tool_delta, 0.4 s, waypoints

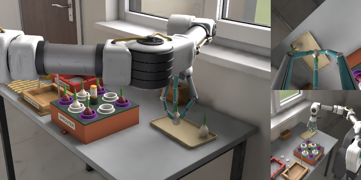R 139 522 1056, 1 100 1, -88 0 48, 22, tips 0 -16 199, 15 9 200, -16 10 200. Base. Camera 605, 0 38 92, 100 0 0

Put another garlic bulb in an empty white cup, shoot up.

R549657438500501520485t500505498i493495498m506497498 B500500500
